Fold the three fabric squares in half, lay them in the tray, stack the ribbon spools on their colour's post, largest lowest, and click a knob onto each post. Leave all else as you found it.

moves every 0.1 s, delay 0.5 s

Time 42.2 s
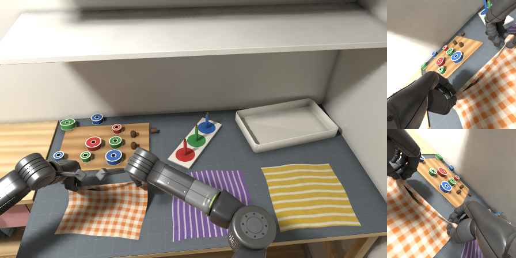C542 R458698405499600502474498596004t516544621i521557625m504568624r488561621l472590609e533660340 L409699402500600501492501400000t516457621i521443624m504445624r488447622l472445609e351668322

R499499483507502502500 L499499491507502499500
R499499483507502502500 L499498490507502499500
R498500483507502502500 L500499490507502499500
R498501483507502501500 L500501490507502499500
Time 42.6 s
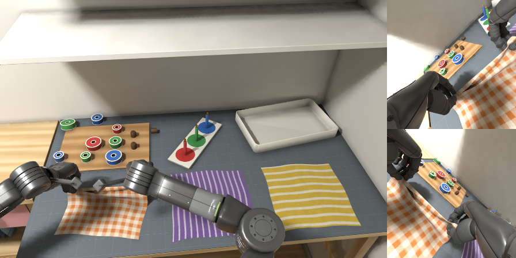C542 R457697400497599511477488597004t516544621i521557625m504568624r488561621l472590609e538659338 L409699400501600510489510401000t516457621i521443624m504445624r488447622l472445609e346670319

R498504483506502501500 L499502490507502499500
R498505484506502501500 L499504490507503499500
R499507485506502501500 L499505490507502499500
R499508486506502501500 L499506489507502499500
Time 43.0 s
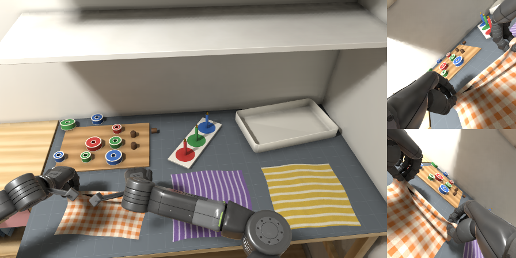C542 R457697394496598521480479596004t516544621i521557624m504568624r488561621l472590609e540660337 L409698397503598519487519403000t516457621i520443624m504445624r488447622l472445609e342670315

R499509486506502501500 L499507489507502499500
R498509486506502501500 L498508489507502499500
R498510487506502501500e497503502 L498509490506502499500
R498510488505502501500e496504503 L498509490506502499500
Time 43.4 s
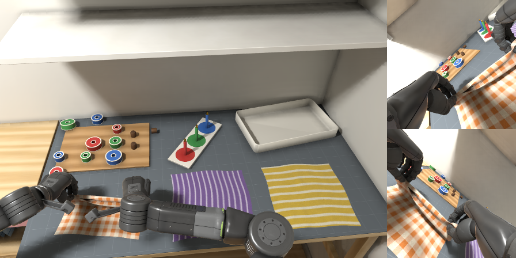C542 R456699389495595529483470594004t516544621i520557624m504568624r488561621l472590609e541661337 L409700394505596528484528405000t516457621i520443624m504445624r488447622l472445609e337674312

R499508491504501501500 L499507492504502499500
R500506493503501500500 L500506494503501499500
R500502496
hold
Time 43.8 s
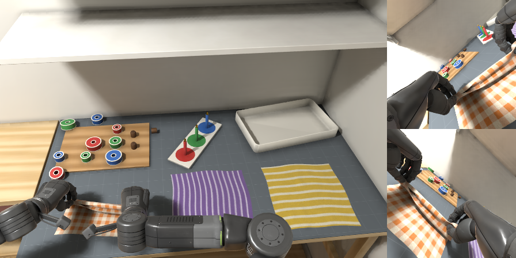C542 R455702384494593537486462592004t516544621i520557624m504568624r488561621l472590609e541663338 L408703390507593536483537409000t516457621i520443624m504445624r488447622l472445609e333678307

hold
L500499499
hold
hold
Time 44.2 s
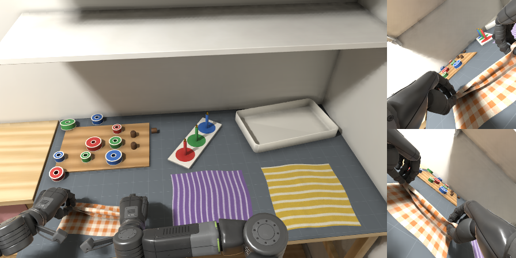C542 R455705381494591542488458590004t516544621i520557624m504568624r488561621l472590609e540664339 L408706388509591541481542411000t516457621i520443624m504445624r488447622l472445609e331680305

hold
R501498500499500500500l500499500 L500498499499500500500t500495499
R501498500498500500500t500495501i500501500m500503500r500504501l500498501 L501498499498500500500t500503501i500499500m500495501r499493501l499494501
R500498500497500500500t499481503i501513501m500508501r500510501l500498500 L501498500497501501500t499518503i501487501m500484501r499485501l499483501
R500498500496500500500t499473503i501521501m500510501r500514500l500494500 L501498500496501501500t499527503i501479501m500480501r500475500l500479501
R500498500495500500500t499477502i500519501m500508501 L501497499495501501500t499524502i500481501m500484500r501481499l501484500
R500497500494500500500t500487501i500510500r500510499l500496500 L501497499495500501500i500490500m500490500r501488499l501489499
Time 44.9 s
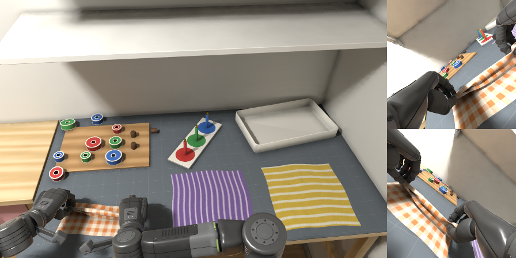C542 R454706381495591542488458590004t516544621i520557624m504568624r488561621l472590609e540664339 L407706388509591541481542411000t516457621i520443624m504445624r488447622l472445609e331680305

R500498500494500499500 L502497499495500502500r500496499
R500498500495500499500 L501498500495500502500l501497499
R500498500495500499500r500501500 L501498499495500501500e505492505
R500497500495500500500 L500498499495500501500
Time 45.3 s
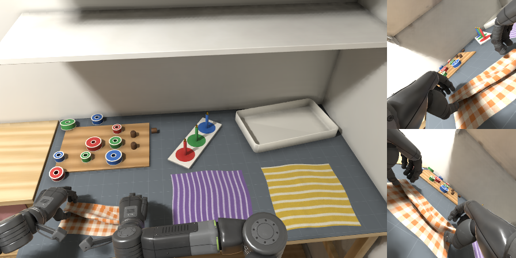C542 R454705381495593537488463592043t515519624i521576626m504578625r488574622l472584609e540664339 L407705388508593536480537409041t515481625i521424626m504425625r487424622l471424610e332679306

R500497499496500500500 L501498499496500501500
R501499499497500500500 L501499499497501501500
hold
hold
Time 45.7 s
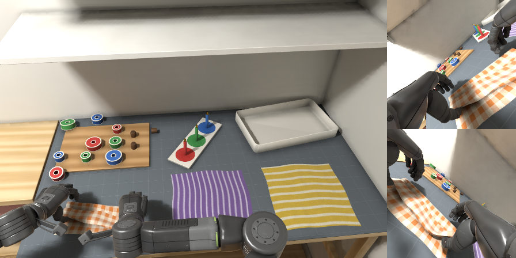C542 R454705381496595530487470594050t515514625i521579625m504579626r488580621l472582609e539663339 L408705388507595530480530407051t515486625i521421625m504421625r487420621l473418609e333677307

hold
hold
hold
hold
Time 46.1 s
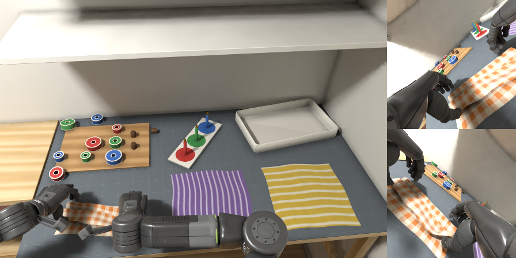C542 R454705381496597526487474596050t515514625i521579625m504579626r488580621l472582609e539662338 L408705388506597525478526406051t515486625i521421625m504420625r487420621l473418609e334675308

hold
hold
R501499500
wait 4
R500499499497500499500 L501498500497499501500
R500498499494500499500 L502498501494499501500
R499497500490500498500 L503497502489498502500
R499497501487501498500 L503497502487498502500
R499497501485501498500 L504496502485498503500
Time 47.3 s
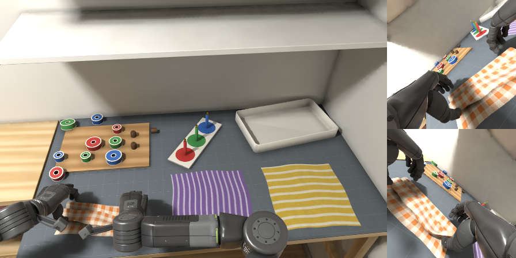C542 R454705381496597526487474596050t515514625i521579625m504579626r488580621l472582609e539662338 L408705388506596526479526406051t515486625i521421625m504420625r487420621l473418609e334675308

R499497501484501498500 L503497503485498503500
R499497500484500498500 L503496503484498503500
R498497500485501498500 L503497502484498503500
R498497500485501498500 L503496502485498503500
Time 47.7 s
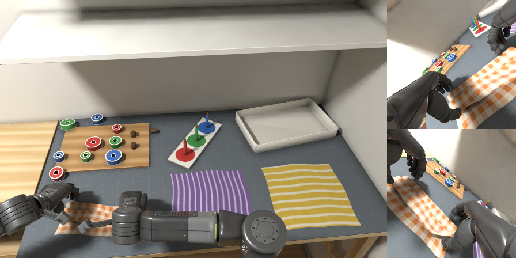C542 R454705381498599515487485598050t515514625i521579625m504579626r488580621l472582609e537661339 L408705388503599514480514403051t515486625i521421625m504420625r487420621l473418609e338672312

R498497500485501498500 L503498502485498503500
R499497501484500498500 L503498503485498503500e525490516
R499498500485500498500 L504498503485499503500
R499498500488501499500 L503497502488499502500
